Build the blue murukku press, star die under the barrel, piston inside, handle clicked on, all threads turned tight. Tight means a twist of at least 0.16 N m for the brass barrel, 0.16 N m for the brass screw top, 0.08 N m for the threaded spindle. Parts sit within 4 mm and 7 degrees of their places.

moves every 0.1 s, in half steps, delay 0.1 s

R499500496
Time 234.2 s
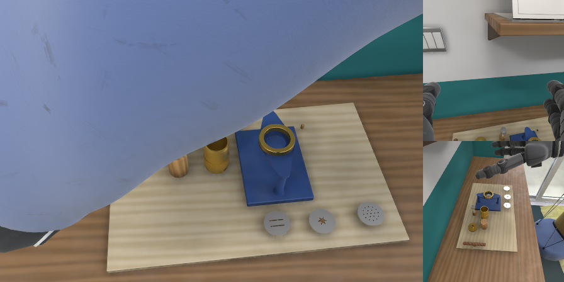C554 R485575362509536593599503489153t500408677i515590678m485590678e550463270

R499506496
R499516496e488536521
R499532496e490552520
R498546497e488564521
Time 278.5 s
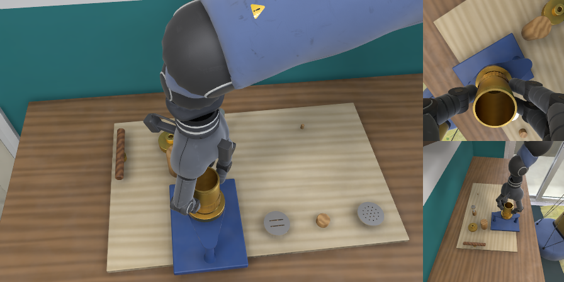C554 R495649338500600500562500578044t500466676i515531678m485533678e594510317

R498500497502604499500t500513497
R498500497501602502500i500491498
R498500497501600502500t500512497m500488497e496546532
R498500497502600499500
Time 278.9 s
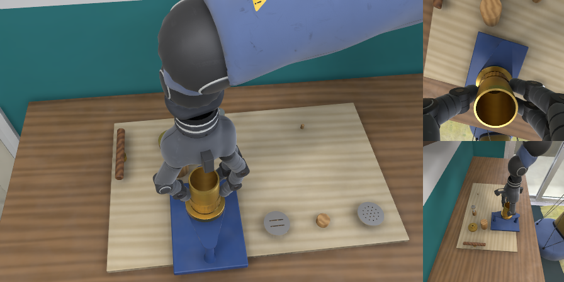C554 R495649338500600500599500514043t500467676i515531678m485534678e597517323

R496500495502600499500
R496500495501600502500e497544530
R498500497501602502500
R496500495500602500500
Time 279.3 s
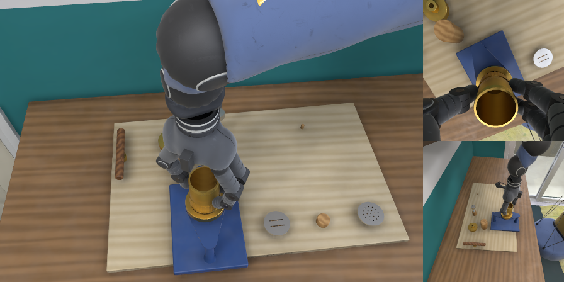C554 R495649338500600500583500444043t500467676i515532678m485534678e599523327

R496500495500600500500e492546526
R496500495503600500500
R495500496503600500500e491540521
R495500496501600502500
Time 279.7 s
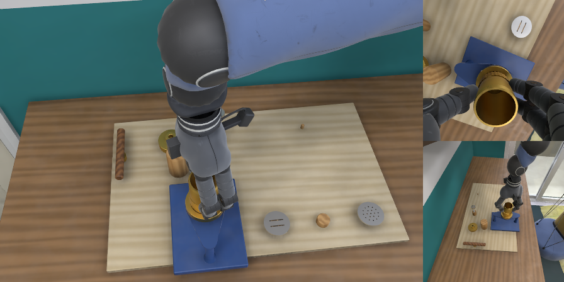C554 R496649338500600500523500403043t500467676i515532678m485534678e600529331

R496500498501600502500e492540520
R496500498500600500500
R496500498502600499500
R496500498503602500500e490536517
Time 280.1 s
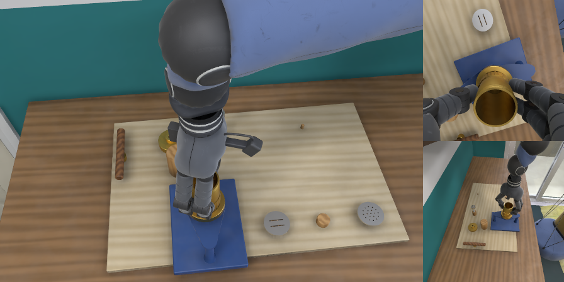C554 R496650338500600499452500412043t500467676i515531678m485533678e602535335

R496500498503600500500
R496500498503602500500
R497500500502602499500e489534515
R497500500500598500500e487506502
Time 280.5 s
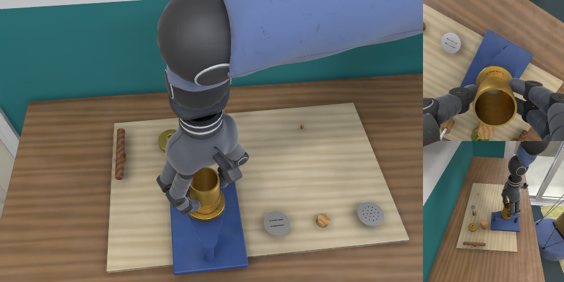C554 R496650338500600500406500467043t500467676i515531678m485533678e603540337

R499500498503592500500e483468483
R500500500503582500500e479460478
R500500500502570499500e483484490
R500500500500562500500
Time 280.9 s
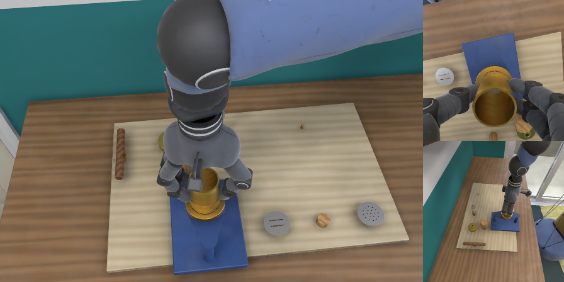C554 R496650337500600500405500530043t500467676i515531678m485533678e601532333

R500500500500554500500
R502500499500548500500e487514507
R502500499502542499500e484492495
R502500499502532499500e483488493
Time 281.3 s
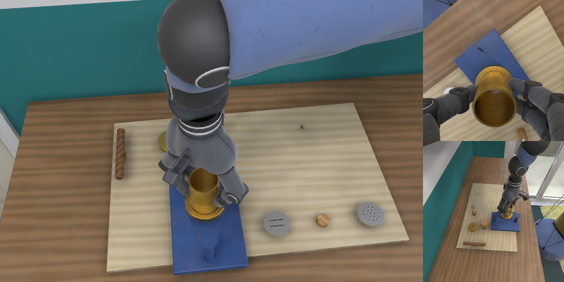C554 R496650337500600499422500563043t500467676i515532678m485532678e602532333

R500500497502518499500i500489497m500491498
hold
R500500497500502500500
hold
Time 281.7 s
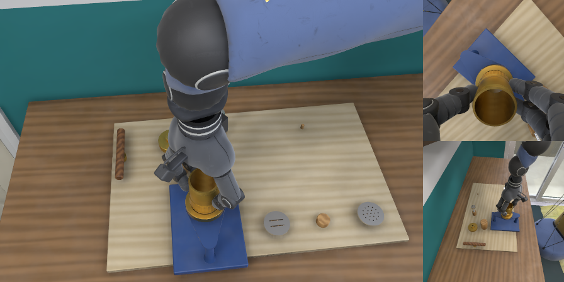C554 R496650337500600500429500571043t500467676i515531678m485532678e601530332

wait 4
Rt500507498i500494498m500494499
Rt500501500i500499500m500499500
Rt500499500i500501500m500501500
Rt500497500i500502500m500502500
R500500497t500496500i500503500m500503500
Rt500494500i500506500m500506500
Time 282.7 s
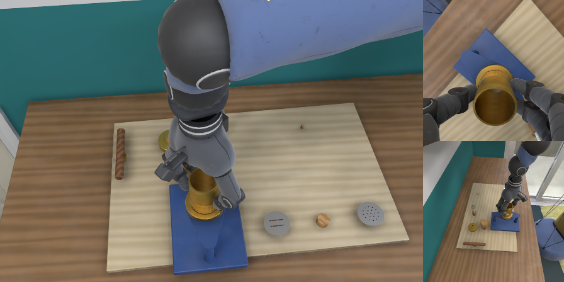C554 R496650337500600500429500571048t500464677i515534678m485534678e601530332

Ri500506500m500504500
Ri500504500m500503500
hold
hold
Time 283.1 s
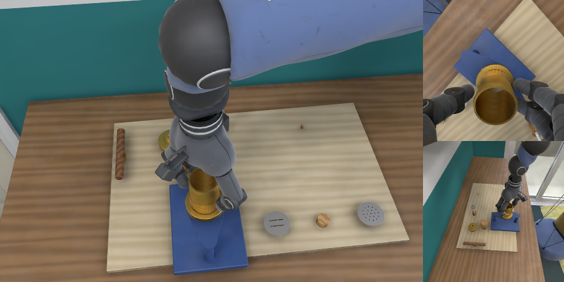C554 R496650337500600500430500571058t500459677i515540678m485539678e601530332

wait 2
R500490497501496502500
R500468497503484500500
R499444496506464501500
R498428494510434503500e503456473
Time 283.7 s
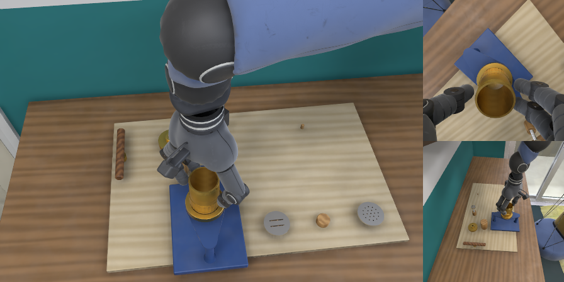C554 R496644338499600502421498561058t500459677i515540678m485539678e603526330

R497426500514410502500t500501500i500499500m500499500e507448468
R491434511516402501500t500505499i500496499m500496499e499452468
R485446521518402497500t500501500i500499500m500499500e493462473
R482458530519402496500t500506499i500495499m500496499e488470477
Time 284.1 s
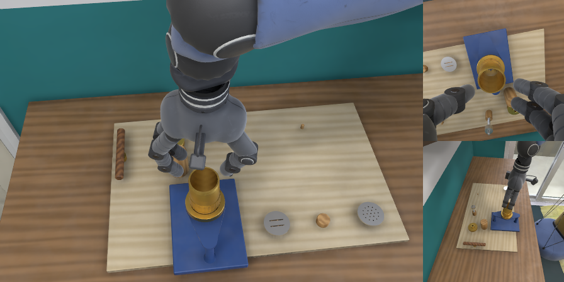C554 R494629340494599511400494497053t500462676i515537678m485537677e606513322

R482464533520402493500t500501500i500500501m500500501e486474478
R480470534523402491500t500499501e482478481
R477478534525402490500e478482484
R477488536525404487500e473486487
